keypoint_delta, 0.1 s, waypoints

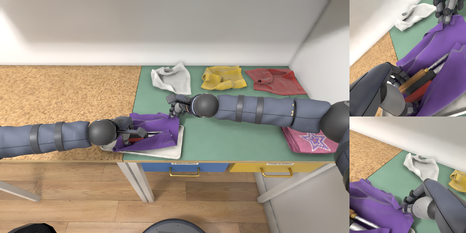R -8 537 432, -41 91 0, -8 -3 100, 0, tips 14 44 125, 22 54 127, 4 53 127, -13 47 122, -27 49 109. L -181 580 354, 0 100 1, -1 1 -100, 48, tips 16 -16 124, 21 -79 125, 4 -78 125, -13 -77 122, -28 -73 110. Base. Head 5 52. Camera 1402, 0 79 62, 100 0 0

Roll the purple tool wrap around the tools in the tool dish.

R499500500500501501500501501t504525490i498483493m501492496r500500500l500500500 L502496500497500515495500485t501469492i500518497m500510498r500504499l500500500 B500500500 E497498
